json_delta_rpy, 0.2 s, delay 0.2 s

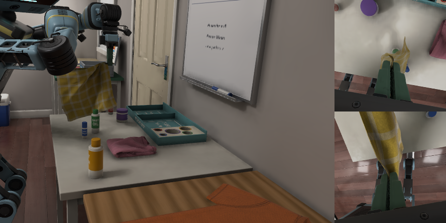R 327 -118 1058, -3 21 -98, 10 -97 -22, 2. L 529 -90 1081, 0 -1 -100, 10 -99 1, 3. Base. Camera 390 -1451 1248, 28 92 -26, 96 -27 7

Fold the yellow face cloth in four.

{"right": {"position": {"x": -2.2, "y": 2.1, "z": -8.1}, "rotation": {"roll": -0.5, "pitch": -0.1, "yaw": 0.0}, "grip": 0.05}, "left": {"position": {"x": -2.5, "y": 1.8, "z": -7.9}, "rotation": {"roll": 0.1, "pitch": -0.2, "yaw": 2.4}, "grip": 0.00}}
